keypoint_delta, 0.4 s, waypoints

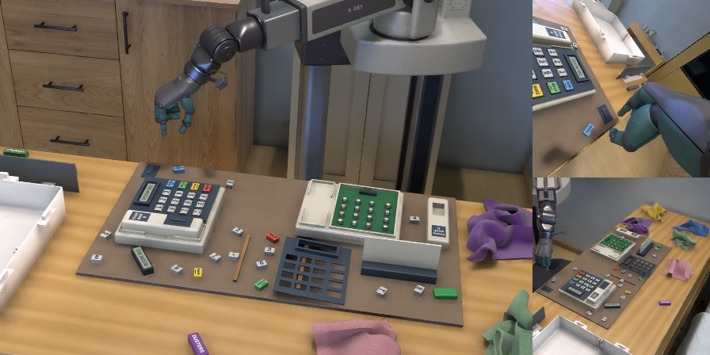R -191 908 1600, -2 100 4, -95 -1 -32, 11, tips 15 27 122, 15 69 123, 6 36 87, -9 32 78, -18 32 70. Base. Camera 1025, 2 54 84, 100 -3 0

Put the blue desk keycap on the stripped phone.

R505554496508500490498499491t500500500i500500500m500500500r500500500l501501500
